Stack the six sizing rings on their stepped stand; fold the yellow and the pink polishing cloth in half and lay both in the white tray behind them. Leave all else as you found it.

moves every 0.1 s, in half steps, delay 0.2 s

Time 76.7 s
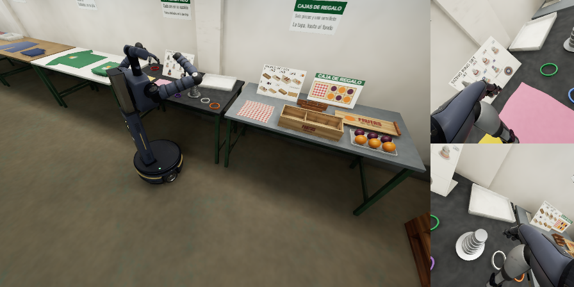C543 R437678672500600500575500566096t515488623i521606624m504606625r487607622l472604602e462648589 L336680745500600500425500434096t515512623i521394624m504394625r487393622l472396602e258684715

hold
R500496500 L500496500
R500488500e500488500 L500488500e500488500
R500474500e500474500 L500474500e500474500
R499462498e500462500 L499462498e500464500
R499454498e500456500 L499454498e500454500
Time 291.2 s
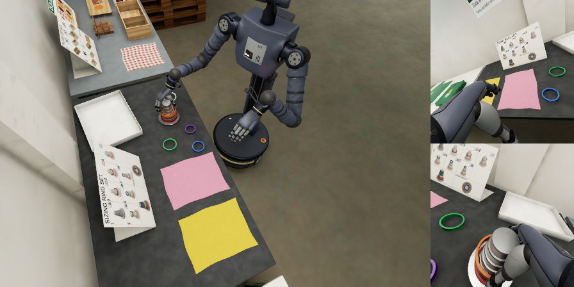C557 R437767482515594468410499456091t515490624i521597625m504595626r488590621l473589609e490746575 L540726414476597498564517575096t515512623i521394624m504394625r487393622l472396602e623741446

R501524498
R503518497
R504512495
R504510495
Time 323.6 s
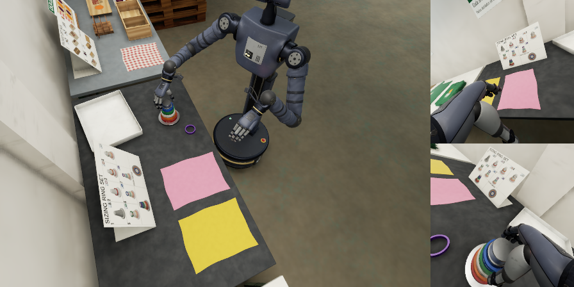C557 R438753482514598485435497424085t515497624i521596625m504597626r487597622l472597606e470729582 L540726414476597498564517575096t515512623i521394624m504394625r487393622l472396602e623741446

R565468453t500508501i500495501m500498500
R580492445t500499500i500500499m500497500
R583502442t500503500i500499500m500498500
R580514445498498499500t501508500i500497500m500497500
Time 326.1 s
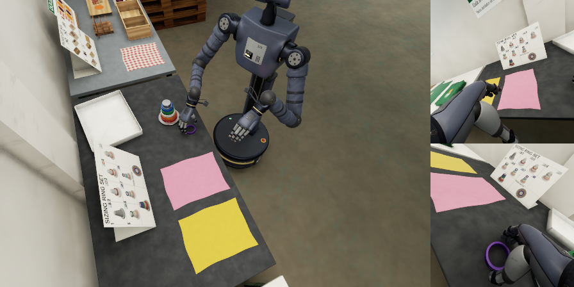C557 R475781457514598484436497424077t515501624i521593625m504593625r487594622l472595607e486744564 L540726414476597498564517575096t515512623i521394624m504394625r487393622l472396602e623741446

hold
R500500500
Rt500506500i500496500m500496500r500497500l500496501
Rt500513500i500488500m500488500r500489500l500489502
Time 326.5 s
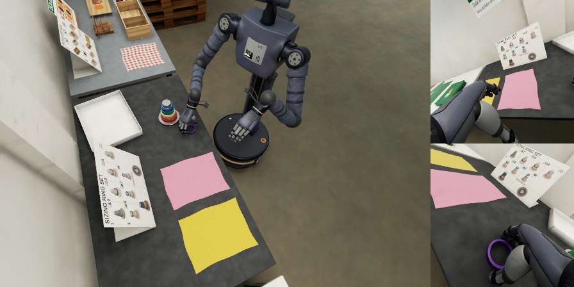C557 R475783457513598484436496424077t515501624i521593625m504593625r487594622l472595607e487745564 L540726414476597498564517575096t515512623i521394624m504394625r487393622l472396602e623741446

Rt500513500i500488500
Rt500505500i500490500m500490500r500489500l500492501
Ri500499500m500500499
Rt501510500i499497500m500499500
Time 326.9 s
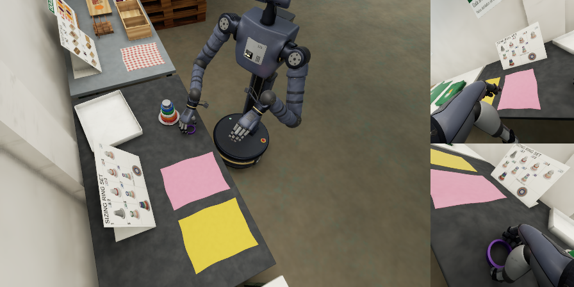C557 R475783457513598484436496424061t515509624i521585625m504585626r487584622l472585609e487745564 L540726414476597498564517575096t515512623i521394624m504394625r487393622l472396602e623741446

Rt501519499i499495500m500499500
Rt501520499i499492500m500496500
Rt501518498i500490499m500494499r500499500l500499500
Ri500489499m500493499
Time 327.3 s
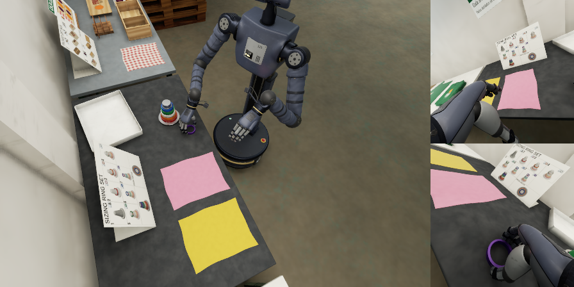C557 R475783457513598484436496424059t515511625i521586626m504586626r487580622l472582609e487745564 L540726414476597498564517575096t515512623i521394624m504394625r487393622l472396602e623741446

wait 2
R497468503
R492436506
R479414512
R469408520
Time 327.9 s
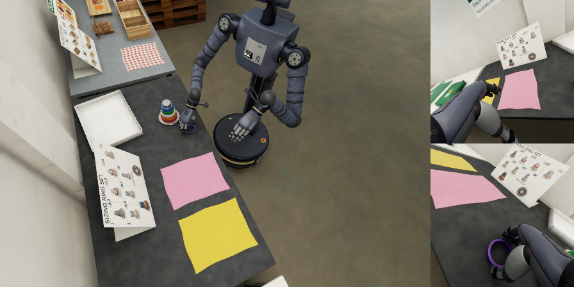C557 R475781457513598484436496424059t515511624i521585625m504585625r487579622l472581609e486745564 L540727414476597498564517575096t515512623i521394624m504394625r487393622l472396602e623741446

R463404524
R462406528
R457410531e455462511
R450416533e453458515
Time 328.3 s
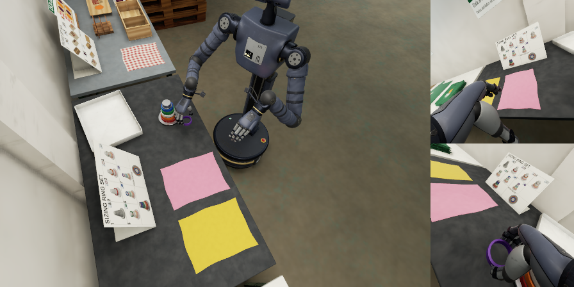C557 R468760462513598484435496424059t515511624i521585625m504585625r487579622l472581609e477738565 L540726414476597498564517575096t515512623i521394624m504394625r487393622l472396602e623741446

R439430542
R430448549
R420472555
R418492554t500517498
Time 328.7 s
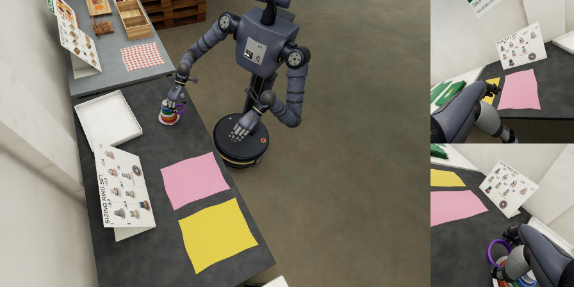C557 R458745468513598484436496424059t515511624i521585625m504585625r487579622l472581609e470732569 L540726414476597498564517575096t515512623i521394624m504394625r487393622l472396602e623741446

R436506545
R458510529500502500500
R479510514
R492506506
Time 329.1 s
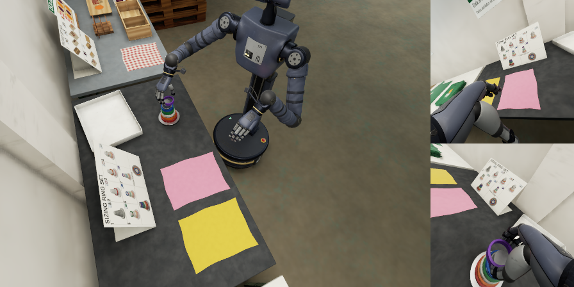C557 R442741479513598484436496424059t515511624i521585625m504585625r487579622l472581609e466726579 L540726414476597498564517575096t515512623i521394624m504394625r487393622l472396602e623741446

hold
hold
R500500500
hold
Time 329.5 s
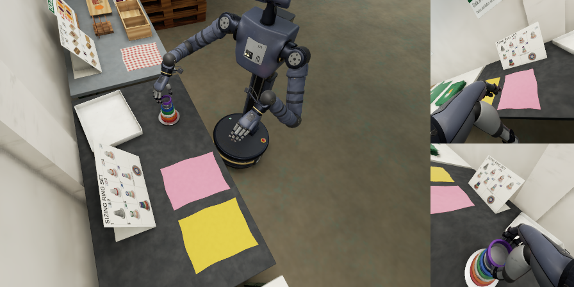C557 R439743481513598484435496424059t515511624i521585625m504585625r487579622l472581609e466725581 L540726414476597498564517575096t515512623i521394624m504394625r487393622l472396602e623741446

R500502500
R503508499503500499500
R503514499505500497500
R500520500
R500524500
R500526500
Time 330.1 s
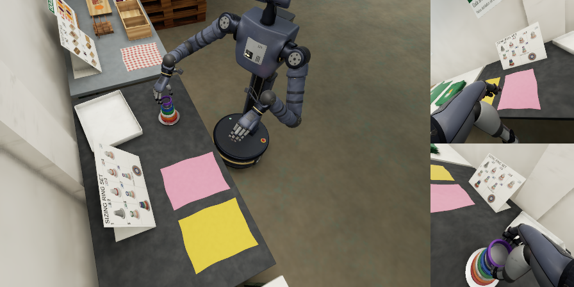C557 R439745481514598486435498424059t515511624i521585625m504585625r487579622l472581609e466726580 L540726414476597498564517575096t515512623i521394624m504394625r487393622l472396602e623741446

R500524500
R500518500
R500512500
R500508500
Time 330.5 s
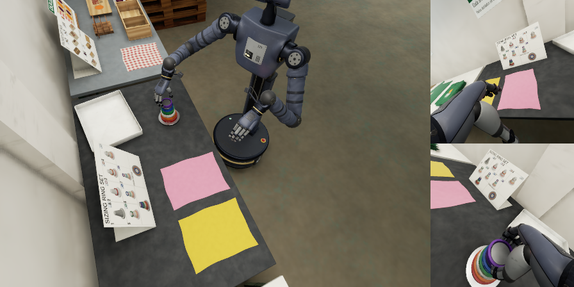C557 R439750481514598486435499424059t514511624i521585625m504585625r487579622l472581609e468728581 L540726414476597498564517575096t515512623i521394624m504394625r487393622l472396602e623741446

hold
hold
hold
Rt500509500i500495500m500497500
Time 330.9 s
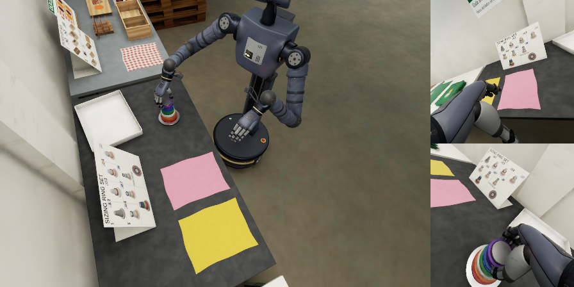C557 R439752481514598486435499424059t514511624i521585625m504585625r487579622l472581609e468728581 L540726414476597498564517575096t515512623i521394624m504394625r487393622l472396602e623741446

Rt501500500i500500501m500499500
Rt500498500i500502500m500502500r500502500l500502500
Rt500498500i500503500m500503500r500503500l500503500
Rt500497500i500504500m500504500r500505500l500505500
Rt500492500i500507500m500507500r500512500l500510498
Ri500504500m500504500l500509498
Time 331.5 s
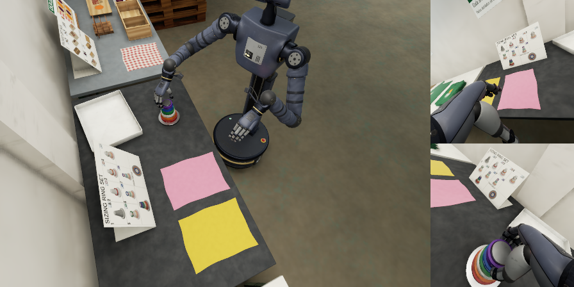C557 R439752481514598486435499424064t514509624i521587626m504587626r487581622l472583609e468728581 L540726414476597498564517575096t515512623i521394624m504394625r487393622l472396602e623741446

hold
hold
Rt501500500
R499484502
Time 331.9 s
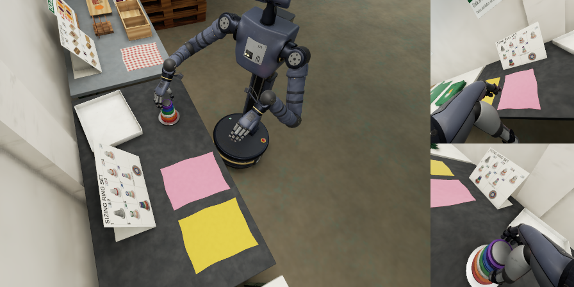C557 R439752481514598486435499424077t514501624i521592626m504592626r487592622l472594607e468728581 L540726414476597498564517575096t515512623i521394624m504394625r487393622l472396602e623741446

R496454505
R494434505
R497430503
R500448500
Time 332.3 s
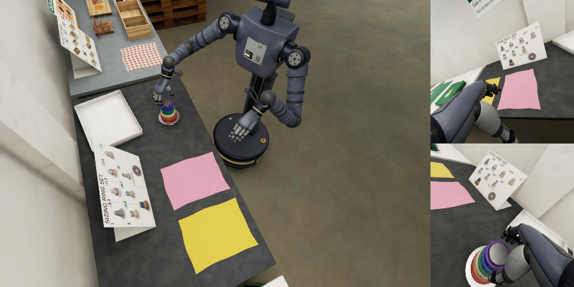C557 R439744482514598486435499424076t515501624i521592626m504592626r487593622l472594607e466725580 L540726414476597498564517575096t515512623i521394624m504394625r487393622l472396602e623741446

R500474500
hold
hold
hold
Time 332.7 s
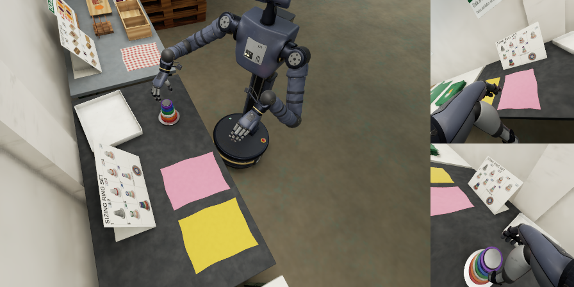C557 R439737482514598486435499424076t515501624i521592626m504592626r487593622l472594607e464723579 L540726414476597498564517575096t515512623i521394624m504394625r487393622l472396602e623741446

R500492500e500492500 L500492500e500492500
R500480500e500478500 L500478500e500478500
R500464500e500464500 L500464500e500464500
R502452501e498456499 L502452501e497456497
R502446501e497454497 L502446501e494454494
R500452500e499456497 L500450500e495456494
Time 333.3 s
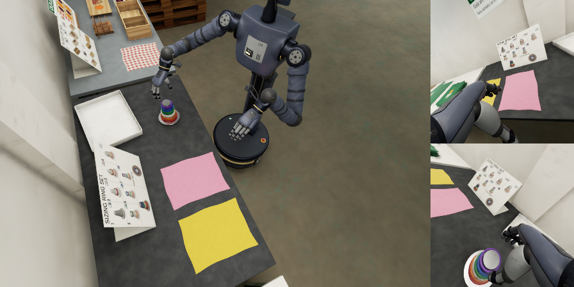C557 R439731482514598486435499424076t515501624i521592626m504592626r487593622l472594607e464716579 L540721414476597498564517575096t515512623i521394624m504394625r487393622l472396602e623734446

R498458499e500458500 L498458499e500458500
R500458500e500458500 L500458500e500458500
R500458500e500458500 L499458502e500458500
R500458500e500458500 L500458500e502458501
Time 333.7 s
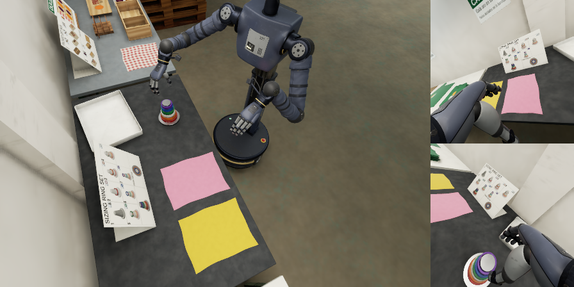C557 R439722482514598486435499424076t515501624i521592626m504592626r487593622l472594607e463709578 L540712414476597498563517575096t515512623i521394624m504394625r487393622l472396602e622727445

R500460500e500458500 L500460500e501458503
R502460501e500458500 L502460501e502458501
R502464501e502460501 L500464500e503462503
R500476500e503468503 L500476500e506468508
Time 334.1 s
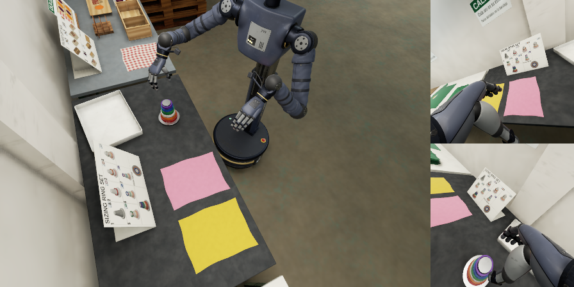C557 R438713482514598486435499424076t515501624i521592626m504592626r487593622l472594607e463700578 L540703414476597498564517575096t515512623i521394624m504394625r487393622l472396602e622718445

R500490500 L500490500
hold
hold
hold
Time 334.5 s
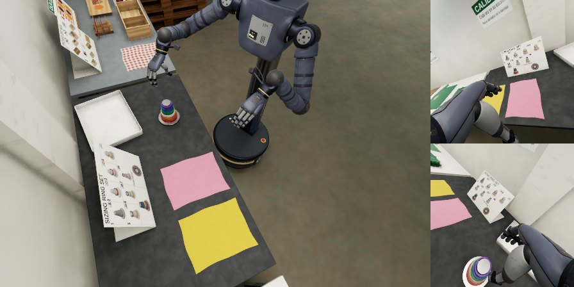C557 R439708482514598486435499424076t515501624i521592626m504592626r487593622l472594607e464694579 L540697414476597498564518575096t515512623i521394624m504394625r487393622l472396602e623712446

hold
B501500502
B504500508
B510500520
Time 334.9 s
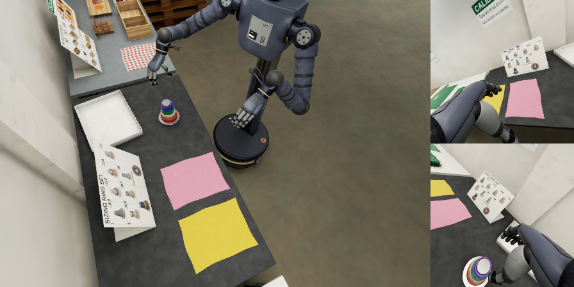C557 R439708482514598486435499424076t515501624i521592626m504592626r487593622l472594607e464694579 L540698414476597498564517575096t515512623i521394624m504394625r487393622l472396602e623712446

B516500533
R499502491 L500502494 B522501545
R500502492502498501500 B527501556
R502500494 L504502495 B532502564
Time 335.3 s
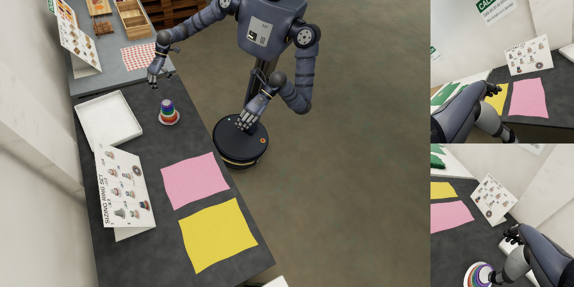C557 R440708469515598487440498420076t515501624i521592626m504592626r487593622l472594607e457694563 L546697408476597496558518579096t515512623i521394624m504394625r487393622l472396602e628712445

B535502570
R503500497 B537503575
B538503578
B539503578
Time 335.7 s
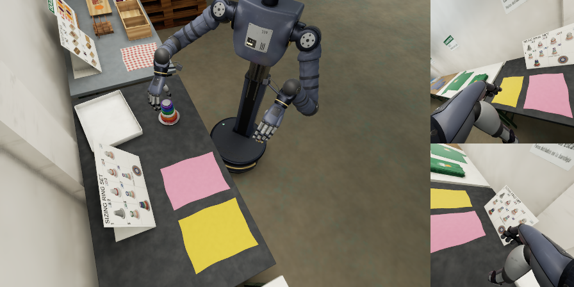C557 R448708435517598490455499411076t515501624i521592626m504592626r487593622l472594607e450694535 L563697394477597492544518588096t515512623i521394624m504394625r487393622l472396602e636712444

B538503575
B536503572
B533502566
B530502557
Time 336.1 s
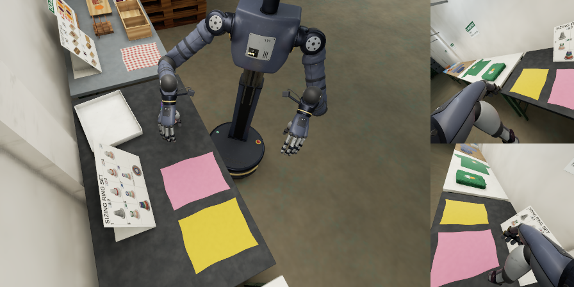C557 R471708388519598495480499402076t515501624i521592626m504592626r487593622l472594607e447694480 L592698378480597487520517596096t515512623i521394624m504394625r487393622l472396602e651712446

R499498504 B525501549
R497498503 B519501538
L497498503 B513501526
B507501514
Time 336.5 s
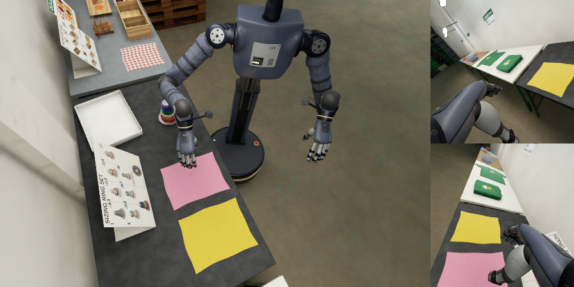C557 R491708362519598498496499400076t515501624i521592626m504592626r487593622l472594607e452694452 L613698371482597484504517598096t515512623i521394624m504394625r487393622l472396602e659712448

R496498507 B505500502
L497498503 B512500492
B525500483
B537500475
